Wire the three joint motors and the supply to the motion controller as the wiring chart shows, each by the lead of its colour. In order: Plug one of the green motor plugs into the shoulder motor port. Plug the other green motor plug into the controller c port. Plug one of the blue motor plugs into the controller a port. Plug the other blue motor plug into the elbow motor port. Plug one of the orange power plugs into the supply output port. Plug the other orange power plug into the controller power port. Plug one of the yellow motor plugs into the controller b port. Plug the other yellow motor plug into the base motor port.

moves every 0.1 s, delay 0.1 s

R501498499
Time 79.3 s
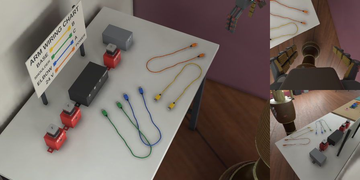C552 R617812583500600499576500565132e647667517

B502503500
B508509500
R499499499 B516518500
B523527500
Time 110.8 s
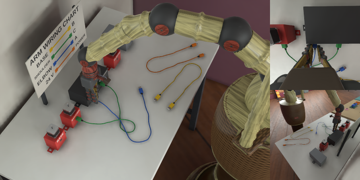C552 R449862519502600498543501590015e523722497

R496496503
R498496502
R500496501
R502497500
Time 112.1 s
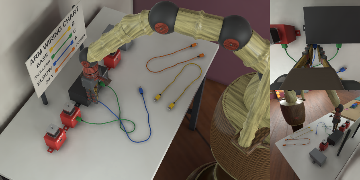C552 R449862519499600500543501590015e524720496

R503497499500500500520
hold
hold
hold
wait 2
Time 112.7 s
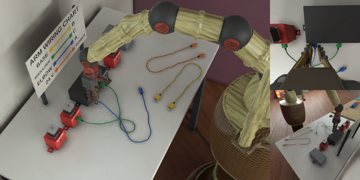C552 R450862518499600500543501590026e525719496

hold
hold
R502494500
R505484500500501500500
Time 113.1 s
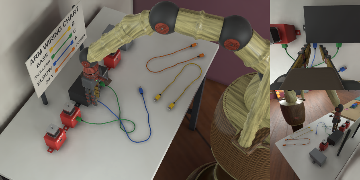C552 R450862518500600499543501590036e525719496

R513475501501504500500
R528471505501511499500
R543477510500518499500
R553488515499524499500
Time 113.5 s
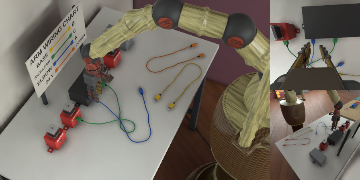C552 R457853519500600501552500585036e531708497

R558499518499528500500
R560504518500529499500
R559504518500528499500
R556503516500526499500
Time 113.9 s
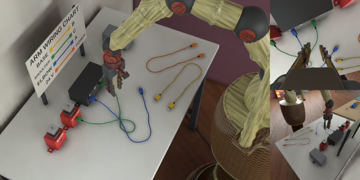C552 R479853526500600500580500560036e541699502

R551502514500524500500
R543502512500521499500
R535501510500517499500
R526501508500512499500
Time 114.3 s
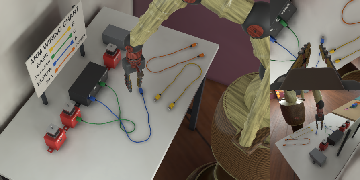C552 R498854531500600500595500532036e548695506

R518500505501508500500
R510499503501504500500
hold
hold
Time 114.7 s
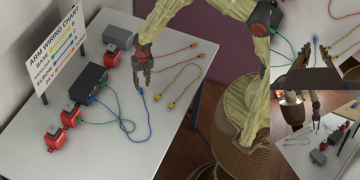C552 R504855533500600500598500522036e550694507

hold
R501510501499500499492
R501522501
R501530501
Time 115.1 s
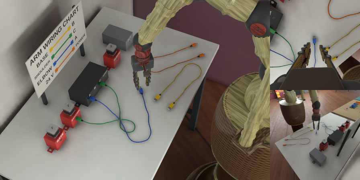C552 R504857533501600500598499522036e548698509

R500529501
R501522500
R502515499
R502505500
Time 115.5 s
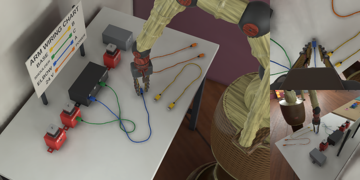C552 R504869534501600499598499522028e544705511

hold
R501498500
hold
hold
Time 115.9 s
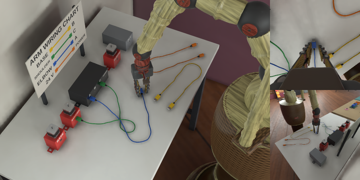C552 R504870533501600499598499522028e544706511

R501498500500500501472
hold
R501498500
hold
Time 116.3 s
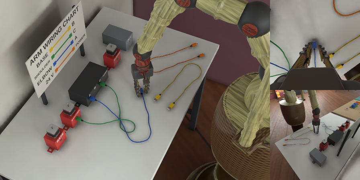C552 R504870533500600500598500522028e544706511

hold
hold
hold
hold
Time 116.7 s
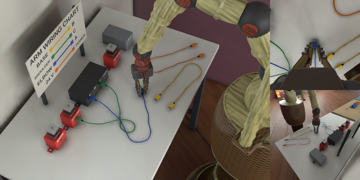C552 R504870533500600499598500522016e544706511

hold
hold
R502492500
R502482500
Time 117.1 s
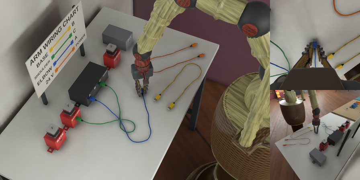C552 R504870533500600499598500522016e544705511

R500468505500497500500
R498458513500492500500
R493461527500482501500
R489478543500470500500
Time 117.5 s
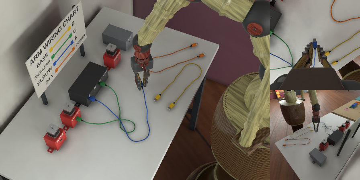C552 R503856538499600500594501533015e550696510

R486495555501462500500
R484503560501459500500
R483505556501462500500
R482506548501468500500
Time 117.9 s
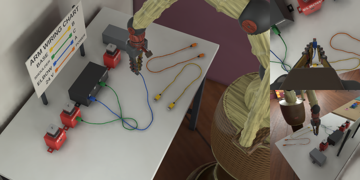C552 R497856561500600499564501577015e549704522

R480508537502477501500
R479509527502486501500
R481509517501493501500
R485507510
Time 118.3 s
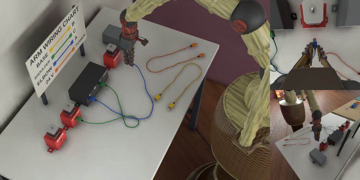C552 R488860573500600499545501589015e545714528

R491504505
R497500502501500501500
hold
hold
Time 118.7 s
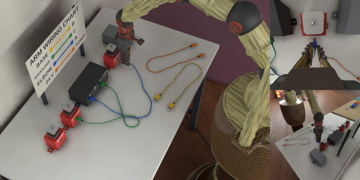C552 R486862575499600500544500590015e544716529

hold
R500498500
R499498501
R497498501
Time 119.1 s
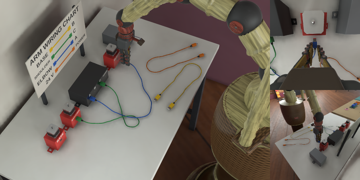C552 R485862575499600500544500590015e544716529

R496498502
R496499502
R496499502
R496498502
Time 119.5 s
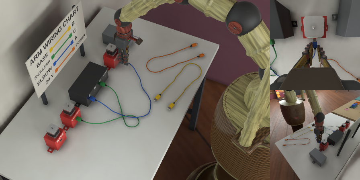C552 R483862576499600500544500590015e543718529

R496497502
R497498502
R497498502
R496498503
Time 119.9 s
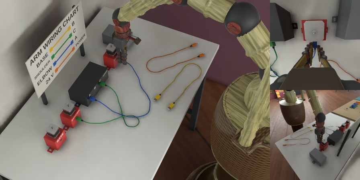C552 R482862576500600500544500590015e542719529

R494498503
R493497504
R493497504
R492496504
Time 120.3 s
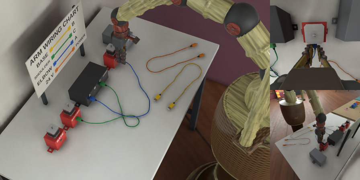C552 R481862577501600499544500590015e541721530

R491496505
R490496506
R492496505
hold
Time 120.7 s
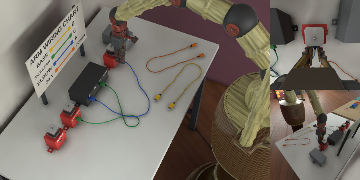C552 R479862578501600499544500590015e541722530

R495496503
R497497502
R499497501
R501497500
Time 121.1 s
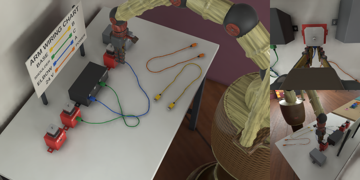C552 R480862578500600499544500590015e541721530

R502498499
R504498499
R504498498
hold
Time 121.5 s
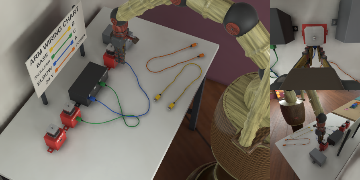C552 R480862578499600500544500590015e542720530

hold
R504498498500500499520
hold
hold
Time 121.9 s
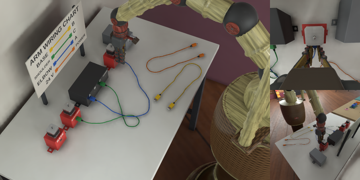C552 R480862578500600501545500590015e542720529

R504498499499500500500
hold
hold
R501498500
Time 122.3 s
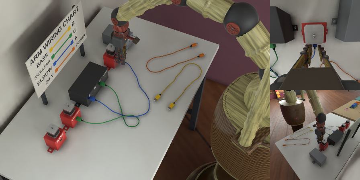C552 R480862577499600500545500590032e542720529

hold
R502492499500501500500
R505481499500502500500
R516472501500508500500
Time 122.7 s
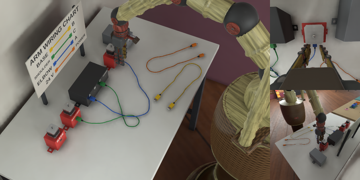C552 R481859577500600500546500589036e543717529

R534471503500519499500
R551479506499531499500
R560490508499539500500
R566500510499542500500
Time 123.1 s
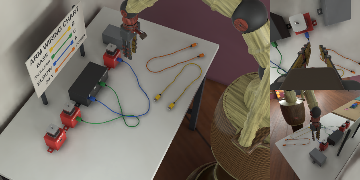C552 R498851579500600500575500566036e553705530

R566502510500543499500
R566501510500543499500
R566501508500543499500
R567502508500543499500
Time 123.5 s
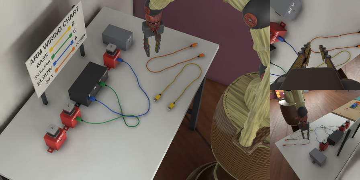C552 R524852582500600499599500512036e565699534

R566502509500543499500
R566502510500544499500
R566501510500544499500
R565502509500542499500
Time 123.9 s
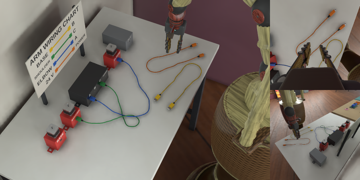C552 R550854585500600499588500453036e579695538

R561501508500539499500
R554501507500535499500
R546500506501530499500
R536500505501524499500
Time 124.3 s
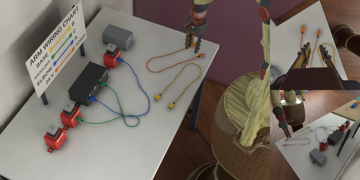C552 R572855588500600499555500416036e591693541

R527500504500518499500
R517500502500512499500
R508499501
hold
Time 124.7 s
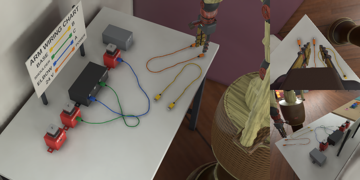C552 R580855589500600499538499407036e596693542

hold
hold
hold
hold
R499499498
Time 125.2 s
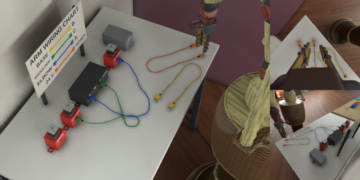C552 R580855589500600499538499408036e596693542

hold
hold
hold
R500510499500500500495
R499522500
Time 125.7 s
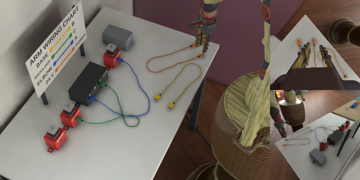C552 R580855589500600500538499408036e595694543

R499531499500500501500
R498529501501499501500
R500523499
R500515499
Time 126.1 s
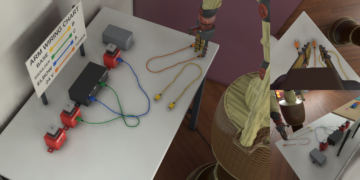C552 R579867590500600499539499408031e593703549

R501506498
hold
hold
R500499499
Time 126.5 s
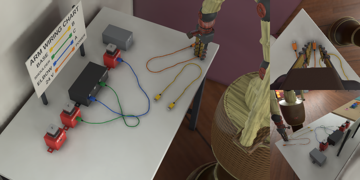C552 R580870589500600500539500408031e593705549

hold
R499499498500501500500
R497498497500502500500
R496498497500502500500
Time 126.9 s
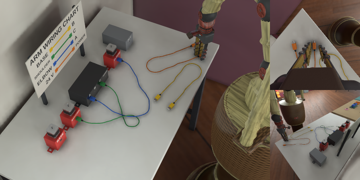C552 R579871589500600500538500408031e593705549

hold
hold
hold
R501499499500501500469
hold
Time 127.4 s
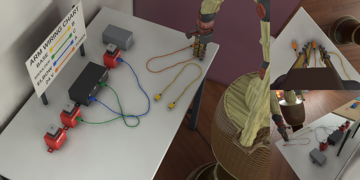C552 R578871589500600500537500407031e592705549

R500498499
hold
hold
hold
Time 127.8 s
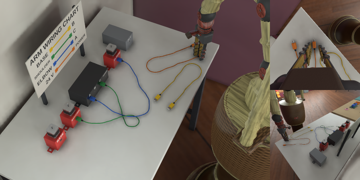C552 R578870589500600500536500407023e592705549

hold
hold
hold
hold
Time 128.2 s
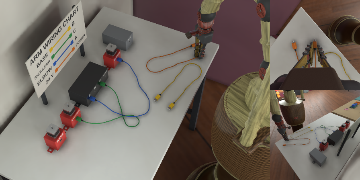C552 R578870589500600500536500407012e592705549

R500497499
R500486499
R499473499501498500500
R492460500501491500500
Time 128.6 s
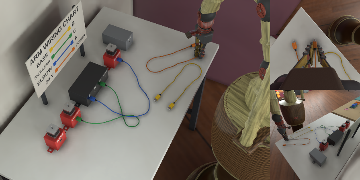C552 R578868589500600500536500407011e593701547

R482456501500482500500
R468468503499470499500
R458486505499461499500
R453499506500456499500
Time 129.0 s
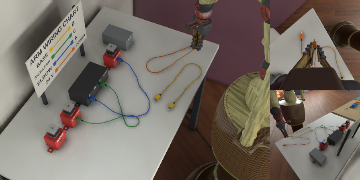C552 R570854590500600500562500422011e588694541

R452501507500455500500
R453500506500455501500
R454500505500455501500
R455500505500455501500
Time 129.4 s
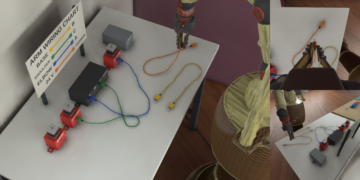C552 R550855594501600500596499473011e578699542

R455501505500455501500
R454501507500455501500
R454501506500455500500
R454500506501455500500
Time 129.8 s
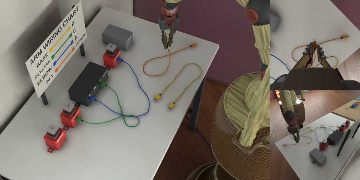C552 R532856597501600500594500535011e568705542

R454501506501456501500
R455502508500460501500
R458505509500466501500
R463508511500477501500
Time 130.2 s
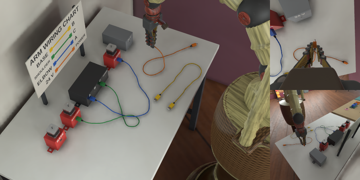C552 R513857600501600500559500581011e559714543

R470510510500488501500
R479508508501495501500
R487505506
R495501503
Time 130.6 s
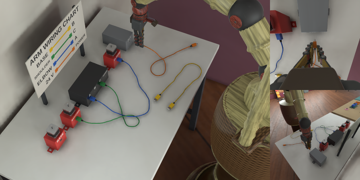C552 R502862604500600500544500590011e554722544

hold
hold
R502499500
hold
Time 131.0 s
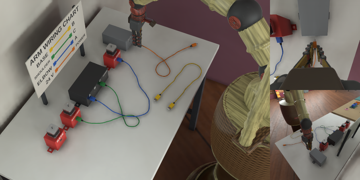C552 R501862605500600501544500590011e554723544

hold
hold
R503498501
hold
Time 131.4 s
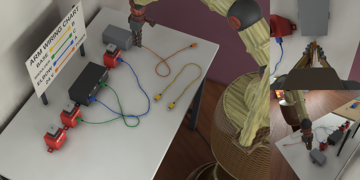C552 R501862605500600501544499590011e554723544

hold
hold
R501498500
R499498500
R497498500
